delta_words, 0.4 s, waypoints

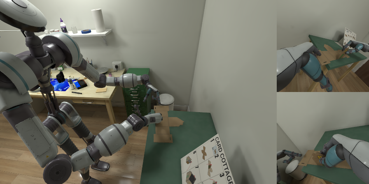R 64 775 770, 9 64 76, 99 -2 -11, 0, tips 23 48 153, 33 64 154, 7 65 154. L 56 819 997, -26 56 -78, -93 7 36, 86, tips 21 14 152, 21 -130 153, 8 -55 93. Camera 1651, -5 58 82, 100 8 0

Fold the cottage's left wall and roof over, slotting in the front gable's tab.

R down 2 tipright 1t502527489i496484492m500491495 L right 4 down 52 away 27 tipaway 0 close 1t500500500i500500500m500500501
